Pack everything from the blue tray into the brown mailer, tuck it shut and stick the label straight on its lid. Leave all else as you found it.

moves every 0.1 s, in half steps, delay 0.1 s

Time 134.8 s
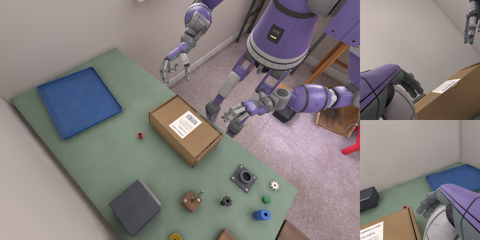C558 R505629380515571431402503482065t515507624i524586625m506587625r490540566e537611491 L566644340435569469562572530066t515494625i523414626m506413625r490460566e685610358

R472492529 L545436431500490498500
L535452445500490498500
L520472467
R500502500500500500500
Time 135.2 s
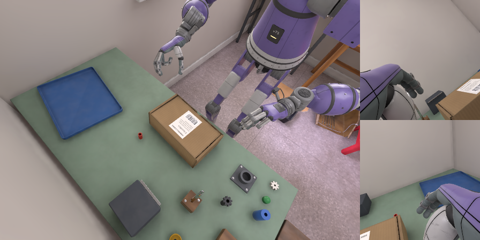C558 R501628384511571430401500484065t515507624i524587625m506587625r490540566e537608494 L574633328438571466561571535066t515494625i523414626m506413625r490460566e692599350

hold
hold
hold
L500500500
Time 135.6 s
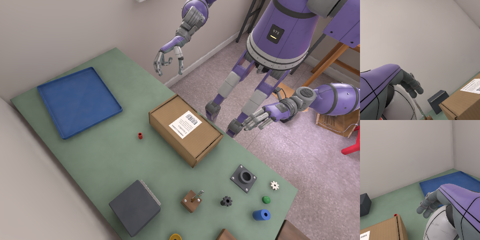C558 R501628384511571430401500484065t515507624i524587625m506587625r490540566e537608494 L574633328438570465561571535066t515494625i523414626m506413625r490460566e692599350

hold
hold
hold
hold
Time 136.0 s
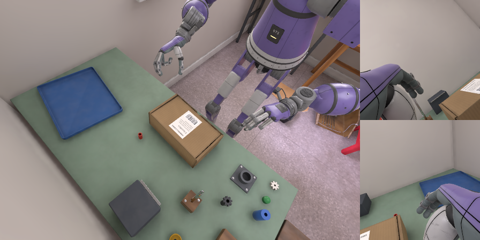C558 R501628384511571430401500484065t515507624i524587625m506587625r490540566e537609494 L574633328438570465561571534066t515494625i523414626m506413625r490460566e692599350

hold
hold
hold
hold
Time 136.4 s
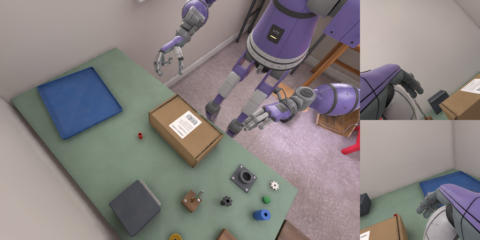C558 R501628384511571430401500484065t515507624i524587625m506587625r490540566e537609494 L574633328438570465561571534066t515494625i523414626m506413625r490460566e692599350

done
